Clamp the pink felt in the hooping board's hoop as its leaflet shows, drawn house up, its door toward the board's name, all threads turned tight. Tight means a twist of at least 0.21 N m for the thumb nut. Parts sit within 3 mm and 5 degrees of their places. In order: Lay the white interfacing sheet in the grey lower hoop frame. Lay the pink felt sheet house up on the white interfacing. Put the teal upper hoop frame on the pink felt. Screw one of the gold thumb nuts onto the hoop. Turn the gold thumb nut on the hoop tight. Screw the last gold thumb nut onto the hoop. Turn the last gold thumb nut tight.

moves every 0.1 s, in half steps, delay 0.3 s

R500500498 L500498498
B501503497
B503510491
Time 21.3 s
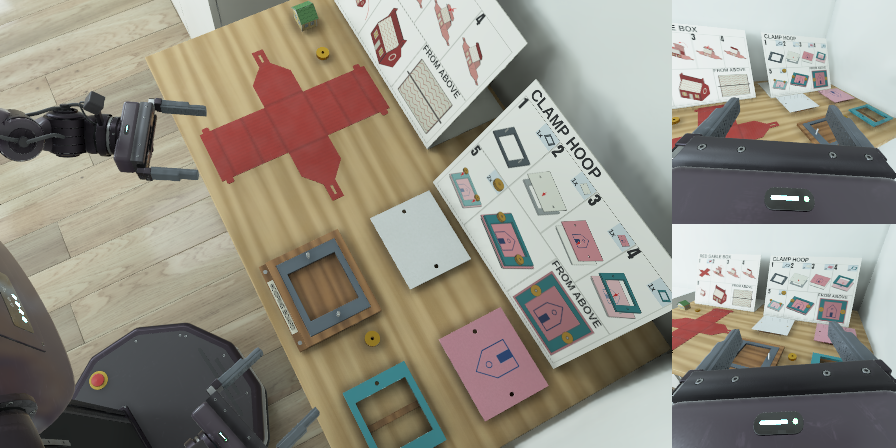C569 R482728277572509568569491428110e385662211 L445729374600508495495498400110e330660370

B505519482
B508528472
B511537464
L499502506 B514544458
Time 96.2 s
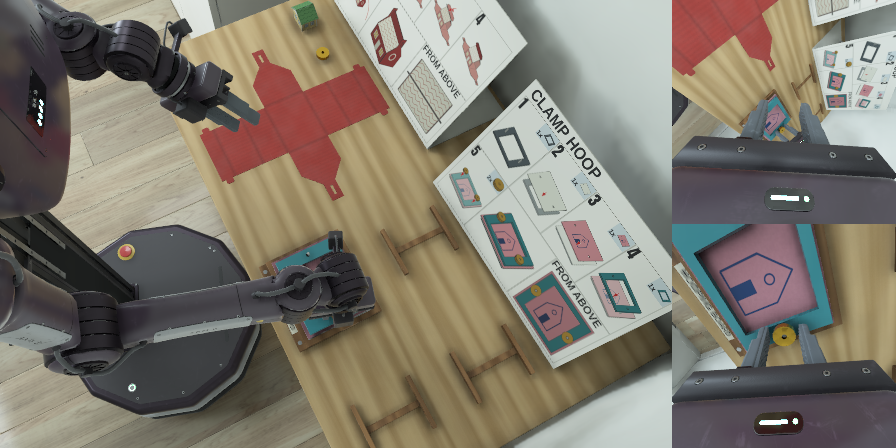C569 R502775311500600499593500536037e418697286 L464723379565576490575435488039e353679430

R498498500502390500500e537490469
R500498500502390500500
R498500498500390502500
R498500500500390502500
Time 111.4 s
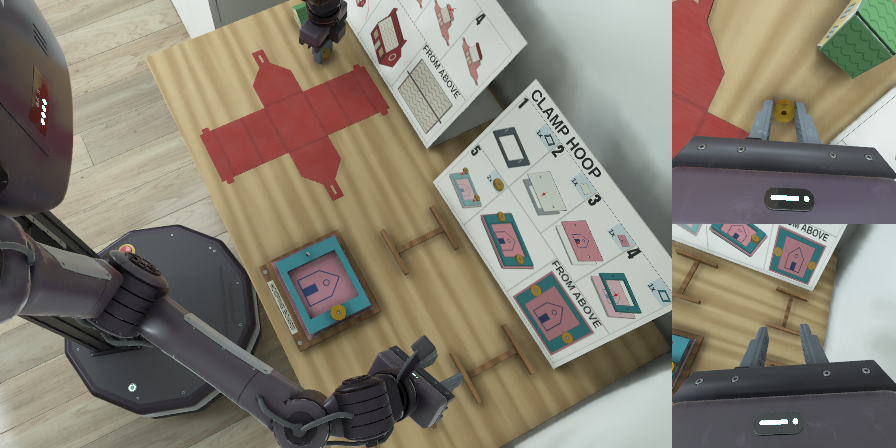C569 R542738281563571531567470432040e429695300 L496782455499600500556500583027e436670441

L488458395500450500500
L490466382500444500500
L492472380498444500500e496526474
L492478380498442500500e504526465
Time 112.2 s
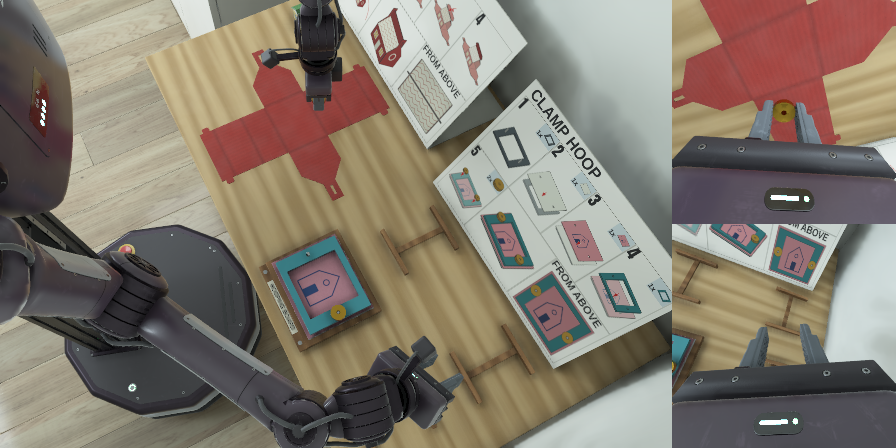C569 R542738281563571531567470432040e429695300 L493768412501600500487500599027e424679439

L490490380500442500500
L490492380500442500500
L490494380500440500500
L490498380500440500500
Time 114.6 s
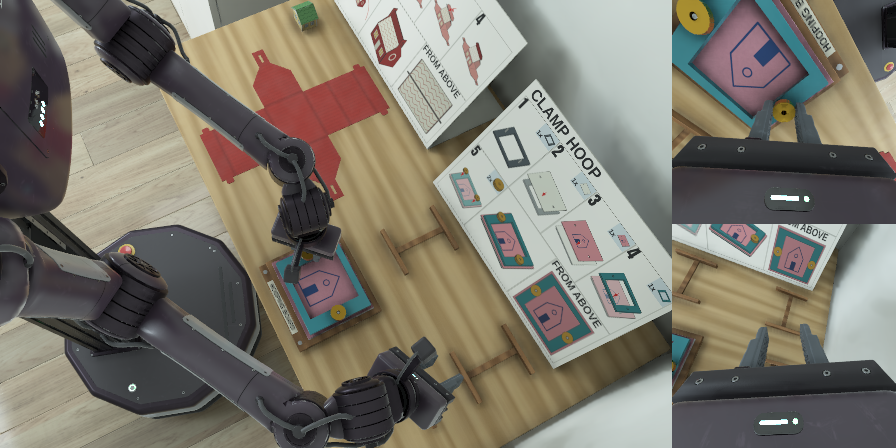C569 R542738281563571531567470432040e429694300 L488774339500600500408500539027e426690393

hold
hold
L498500500500548500500
L498500500500598500500e546476506
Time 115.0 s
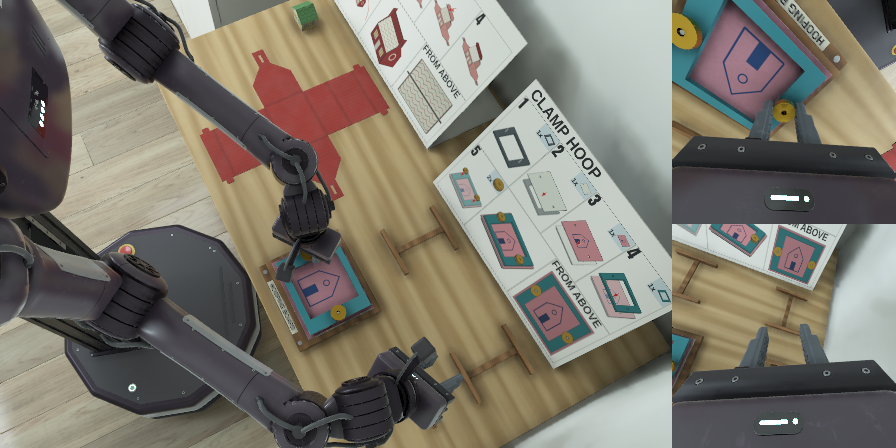C569 R542738281563571531567470432040e429694300 L488775339500600500412500547027e427689394

L498500500500614502500
L498500502500614502500
L498500500500616500500
L498500500500616500500
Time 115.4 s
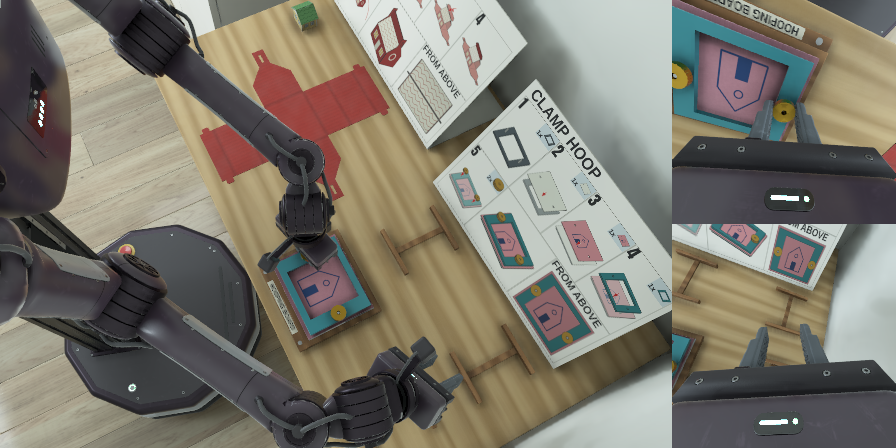C569 R542738281563571531567470432040e429694300 L488775339500600500452500588027e434686395

L498500500500614500500
L498500500500614500500e539466493
L498500500500616500500
L498500500500614500500
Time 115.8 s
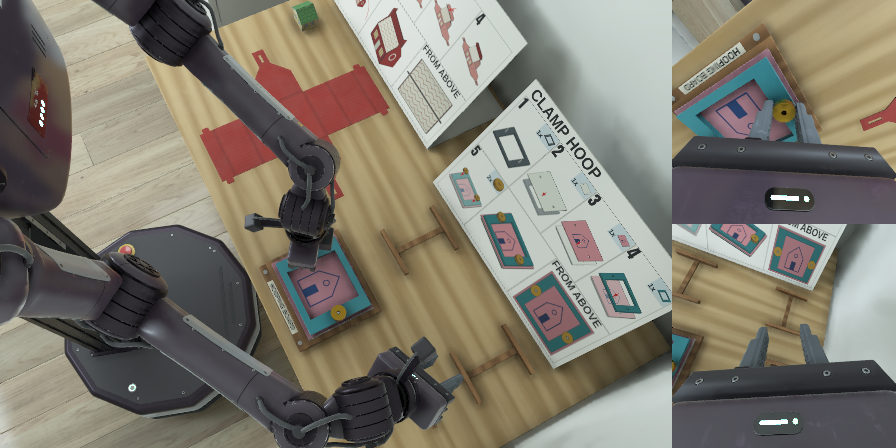C569 R542738281563571531567470432040e429694300 L488775339500600500537500593027e442680396

L498500500500614500500
L498500500500614500500
L498500500500614500500
L498500500500614500500
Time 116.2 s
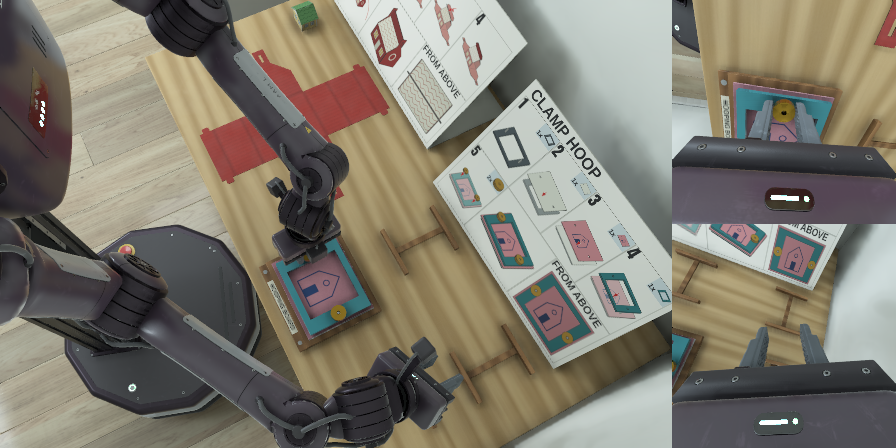C569 R542738281563571531567470432040e429695300 L488775339500600500591500541027e447675395

L498500500500614500500
L498500500500614500500
L498500500500614500500
L498500500500616500500e520468476
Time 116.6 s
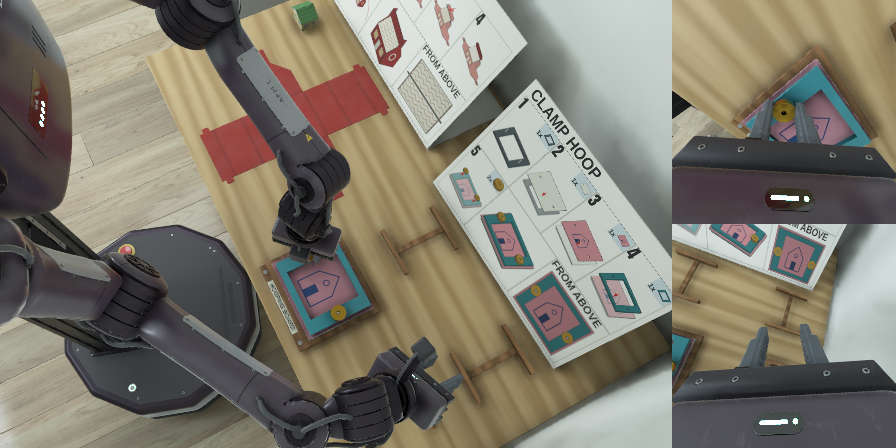C569 R542738281563571531567470432040e429695300 L488775339500600500584500446027e453668394

L498500500500616500500
L498500500500614500500
L498500500500614500500e502494487
L498500500500614500500e497506492
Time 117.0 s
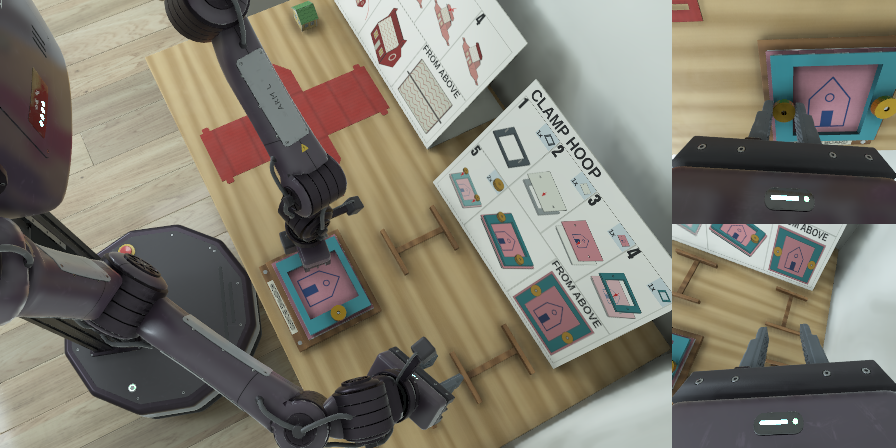C569 R542738281563571531567470432040e429695300 L488775339500600500511500401027e457661390

L498500500500614500500e497504492
L498500500500614500500e497502492
L498500500500614500500e497502494
L498500502500614500500e499502494
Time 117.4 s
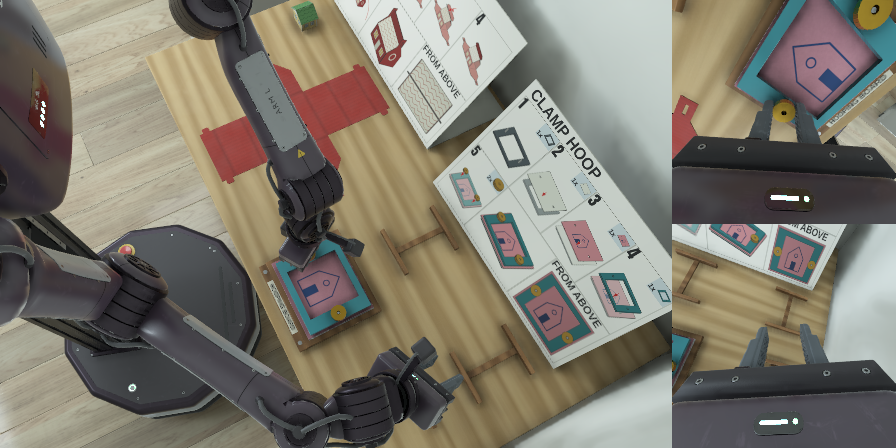C569 R542738281563571531567470432040e429695300 L488775339500600500439500421027e458660390

L498500502500614500500e499502494
L498500500500614500500
L498500500500614500500
L498502500500606500510
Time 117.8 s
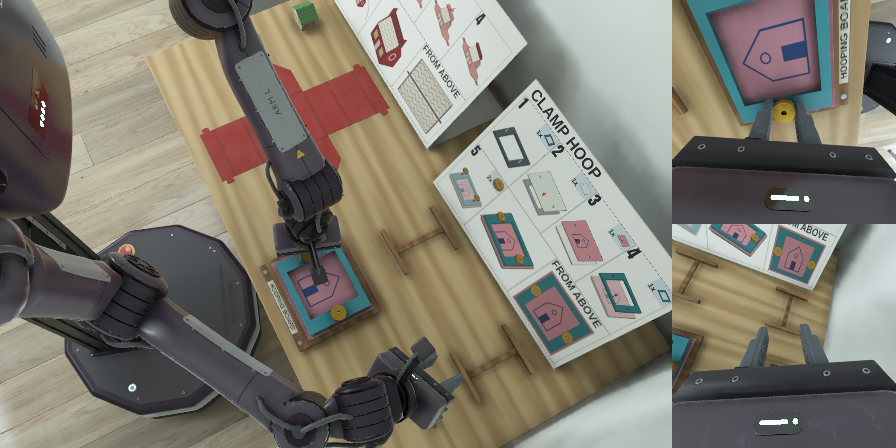C569 R542738281563571531567470432040e429695300 L488775339500600501400500507027e458660389

L498502502500566500500
L498502502500522500500
hold
hold
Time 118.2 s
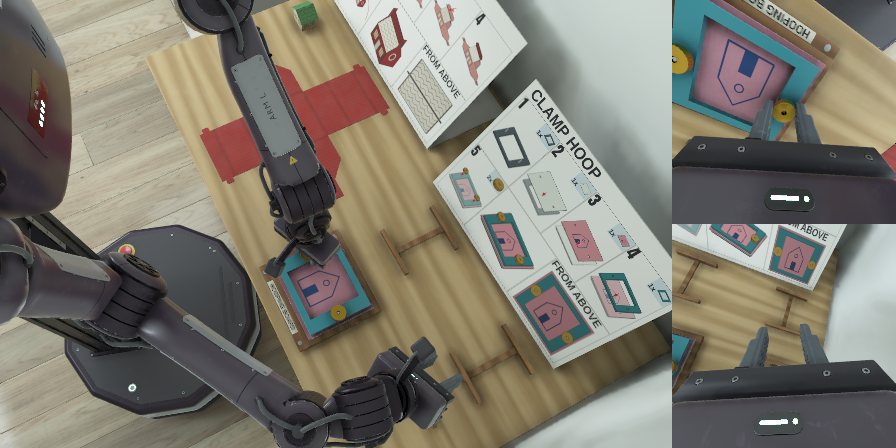C569 R541738281563571531567470432040e429695300 L488775339500600500430500571027e460655386

hold
L496496501500492500500
L496496501500452500500
L496498501500408500500
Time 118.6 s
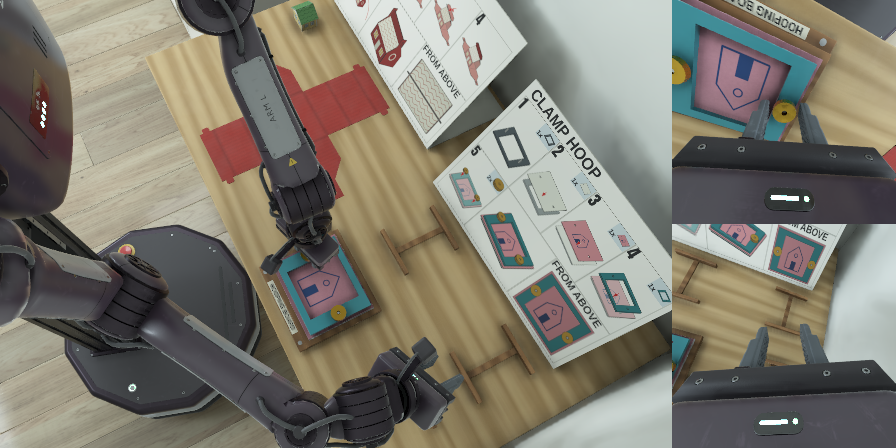C569 R542738281563571531567470432040e429695300 L488775339500600500431500572037e460655386

L496498503500388500500
L498498502500386498500
L499498504500388498500
L498498502500388500500
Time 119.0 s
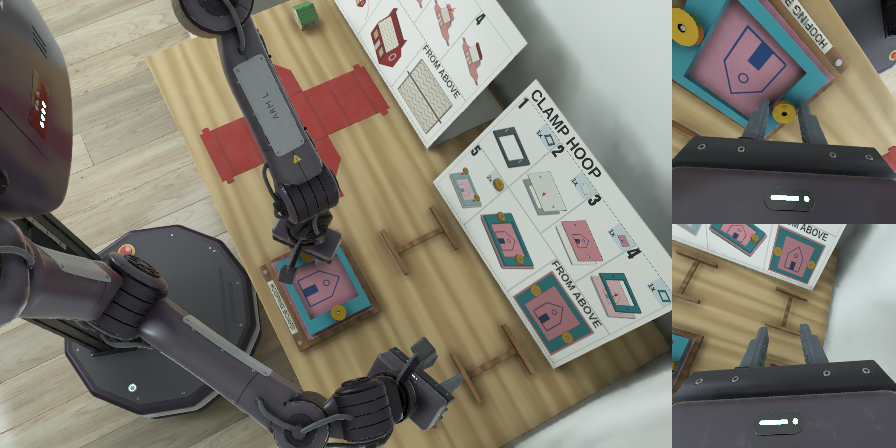C569 R542738281563571531567470432040e429695300 L488775338500600500402500522037e458659389

L498498502500386500500
L496498501500386500500
L496498503500388498500
L496498501500388498500
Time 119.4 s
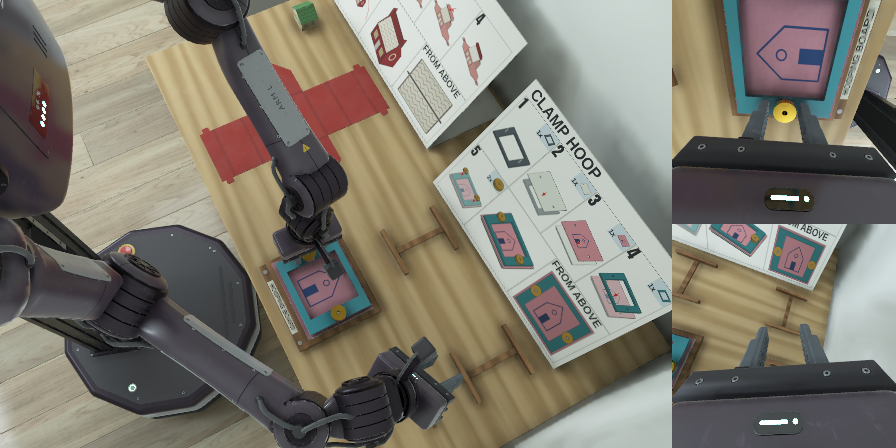C569 R542738281563571531567470432040e429695300 L488775339500600500421500439037e455665392

L498498500500388500500
L498500502500386500500
L498498500500386498500
L496498501500388498500
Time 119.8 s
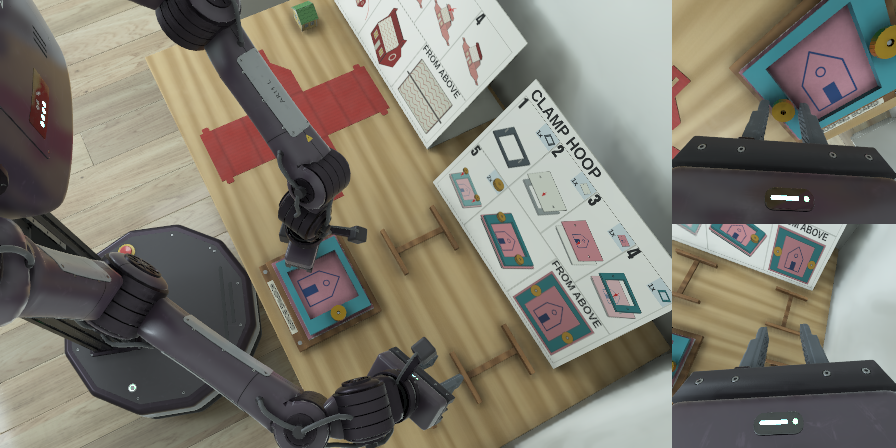C569 R542738281563571531567470432040e429695300 L488775339500600500495500400037e451671394

L496498503500388500500
L498498502500388500500
L498498502500386500500e467530496
L498498500500388500500
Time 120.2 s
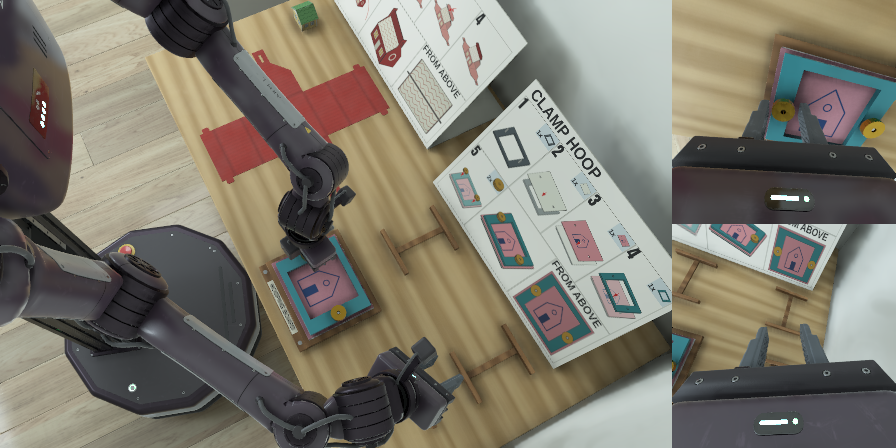C569 R542738281563571531567470432040e429695300 L488775339500600500573500432037e445677396

L496500503502388498500
L498498500502388498500
L498498500500386498500
L498498500500386498500
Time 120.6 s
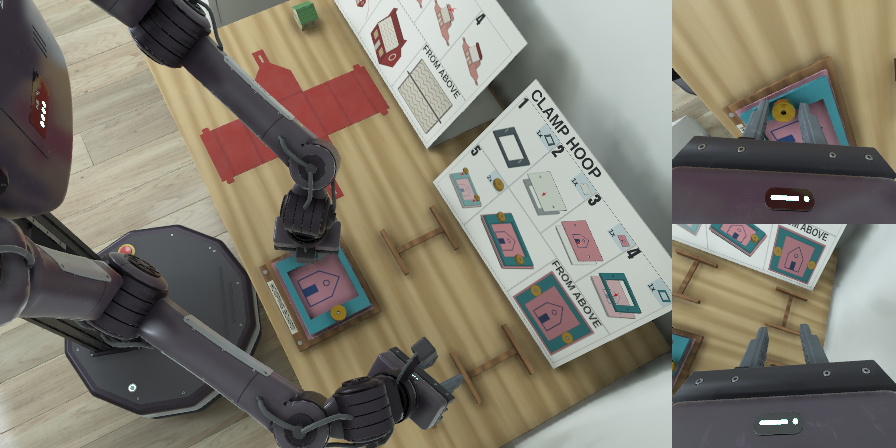C569 R542738281563571531567470432040e429695300 L488775339500600501599500513037e437684395

L498498502500388500500
L498498500500388498500
L496498503500388498500e474512490
L496498503500388498500e493502497
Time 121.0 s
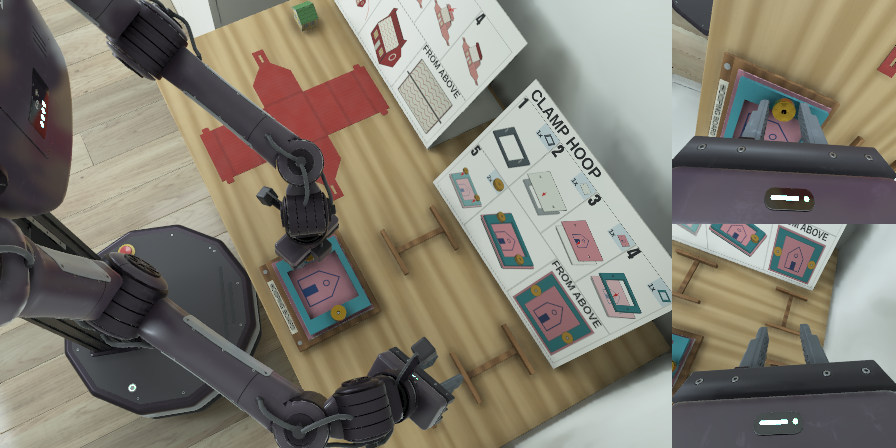C569 R542738281563571531567470432040e429695300 L488775339499600501553500585037e428689393

L500498500500388498500e502498498
L500498500500388498500e504498497
L498498500500388500500e506498499
L496498503500396500463e504500499
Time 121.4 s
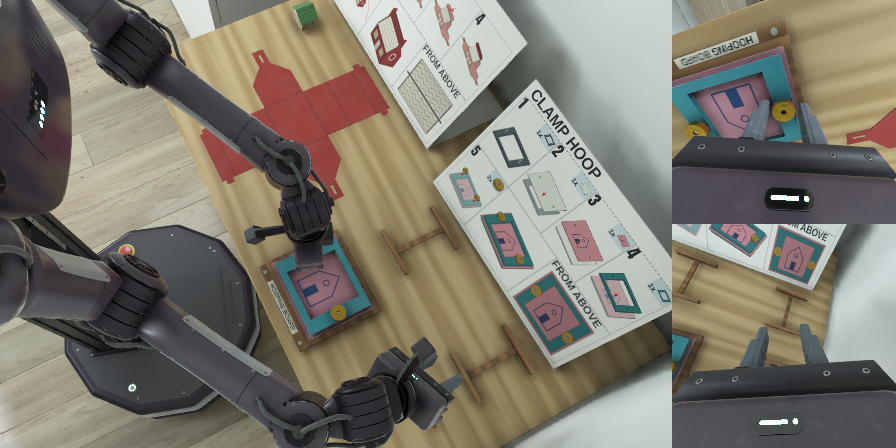C569 R542738281563571531567470432040e429694300 L488775339500600501470499595037e424691392

L496498503500436500500
L498498502500478500500
L498498500
hold
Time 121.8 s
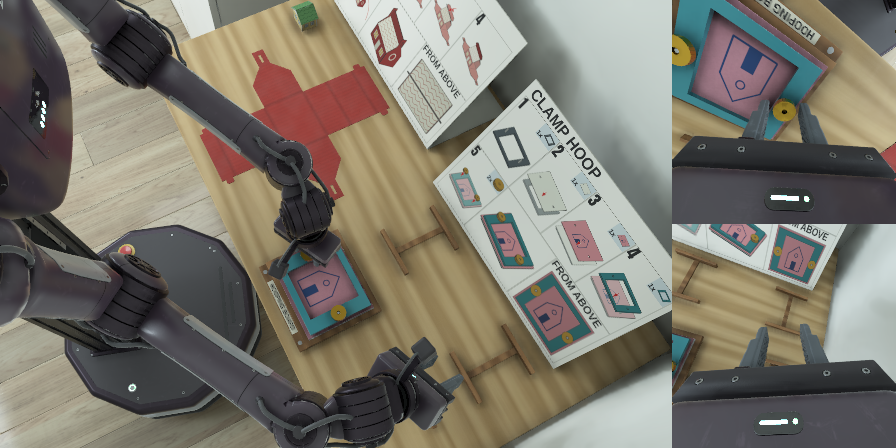C569 R542738281563571531567470432040e429695300 L488775339499600501415499553037e423691392

L498498500500500498500
hold
hold
hold
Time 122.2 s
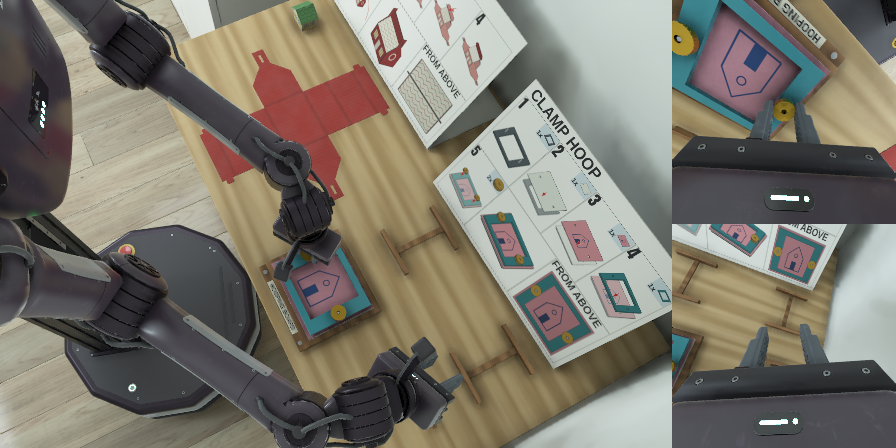C569 R542738281563571531567470432040e429695300 L488774339500600501414499552025e423691392

hold
L498498502
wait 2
L498498502500548500500
L500498502500598500500e544478511
L500498502498614500500
L500498502498614500500
L498498502500616500500
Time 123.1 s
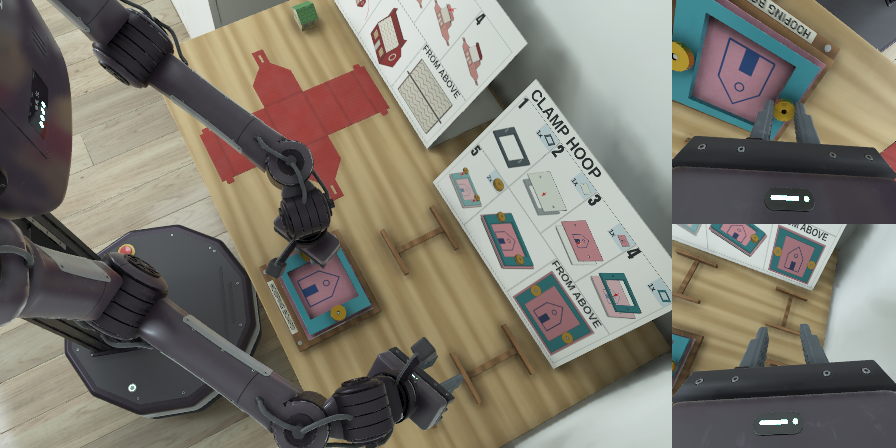C569 R542738281563571531567470432040e429695300 L488774339500600501430499572025e425691393

L498498500500616500500
L498498502500614500500e549466500
L498498502500614502500
L498498502500614502500
